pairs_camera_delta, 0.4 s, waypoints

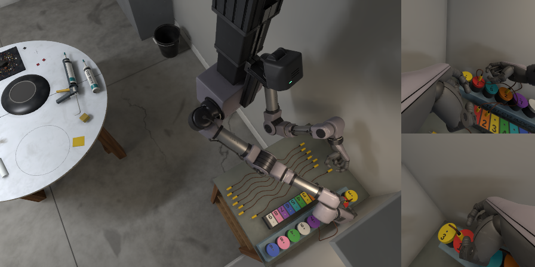R 691 340 1170, 47 -30 83, 69 71 -13, 10, tips 16 29 109, 22 64 110, 5 43 73, -11 40 66, -27 37 59. L 635 175 1181, -35 84 41, -92 -40 5, 9, tips 16 -29 108, 22 -63 110, 5 -44 74, -11 -40 66, -27 -38 59. Base. Camera 1367, -1 -38 -92

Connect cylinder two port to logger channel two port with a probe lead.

R: position x=-84 y=-36 z=-44 rotation rx=-3.0 ry=+1.9 rz=+6.1 grip=-2 thumb thumb_x=-1 thumb_y=+1 thumb_z=-1 index index_x=+0 index_y=-1 index_z=+0 middle middle_x=+0 middle_y=+0 middle_z=+0 ring ring_x=+0 ring_y=+0 ring_z=+0 little little_x=+1 little_y=+0 little_z=+0 | L: position x=+0 y=+0 z=+0 grip=+1 thumb thumb_x=+0 thumb_y=+0 thumb_z=+0 index index_x=+0 index_y=+0 index_z=+0 middle middle_x=+0 middle_y=+0 middle_z=-1 ring ring_x=+0 ring_y=+0 ring_z=+0 little little_x=+0 little_y=+0 little_z=+0 | base forward=+0 left=+0 turn_left=+0.0
